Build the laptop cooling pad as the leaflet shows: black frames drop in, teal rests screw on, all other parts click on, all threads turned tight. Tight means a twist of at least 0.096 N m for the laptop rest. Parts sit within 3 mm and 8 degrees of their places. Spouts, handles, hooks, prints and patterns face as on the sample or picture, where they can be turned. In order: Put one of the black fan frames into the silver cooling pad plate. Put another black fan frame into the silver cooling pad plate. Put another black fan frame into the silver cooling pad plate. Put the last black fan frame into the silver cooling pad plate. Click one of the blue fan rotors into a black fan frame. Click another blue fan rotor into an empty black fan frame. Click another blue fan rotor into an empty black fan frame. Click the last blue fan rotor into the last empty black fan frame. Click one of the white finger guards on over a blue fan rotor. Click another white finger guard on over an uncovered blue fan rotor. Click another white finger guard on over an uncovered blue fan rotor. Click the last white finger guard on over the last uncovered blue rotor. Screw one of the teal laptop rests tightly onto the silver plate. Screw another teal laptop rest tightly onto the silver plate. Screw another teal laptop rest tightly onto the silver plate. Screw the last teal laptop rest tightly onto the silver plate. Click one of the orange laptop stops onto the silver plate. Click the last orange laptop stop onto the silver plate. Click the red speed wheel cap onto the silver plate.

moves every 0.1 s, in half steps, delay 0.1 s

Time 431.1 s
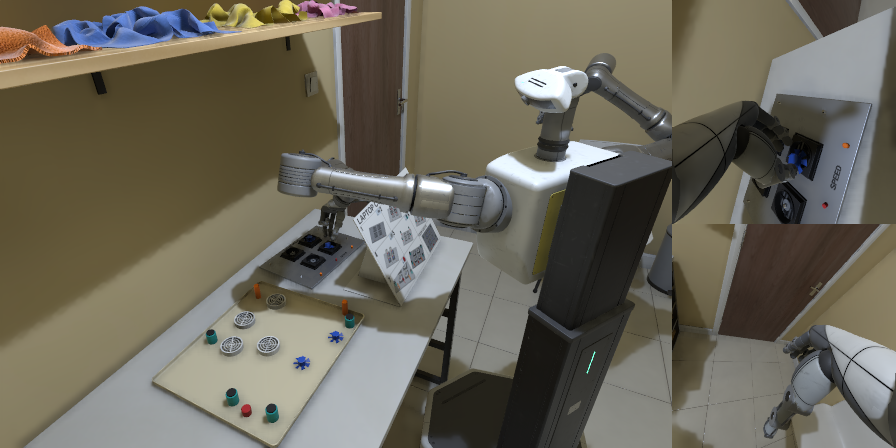C529 R697614623500600500455500589104t509490633i525612635m507613635r489613631e762615551 L488687564477593472542483411028t515472634i526427635m507427635r489457571e474596485

hold
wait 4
L496502496502500498500
L492506496504500496500
L492510494504500496500
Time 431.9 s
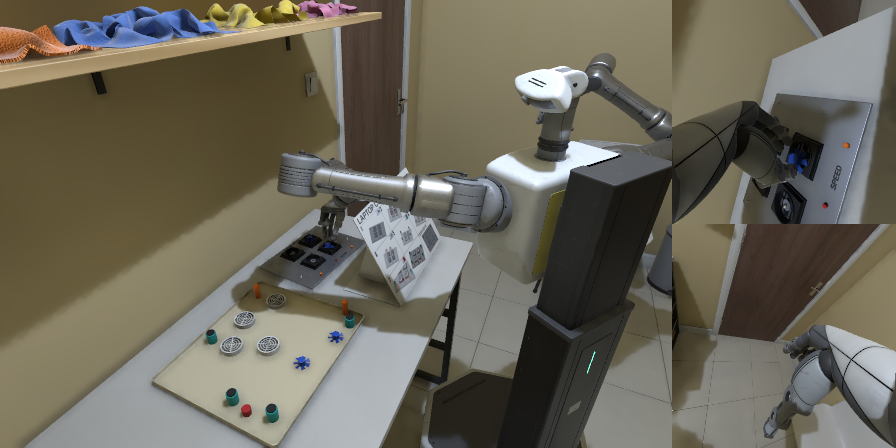C529 R697614623500600500455500589104t509490633i525612635m507613635r489613631e762615551 L487688563478593472542484411028t515472634i526427635m507427635r489457571e474597485

L492514494504500496500
L494516494504500496500
L496516494
L498512494
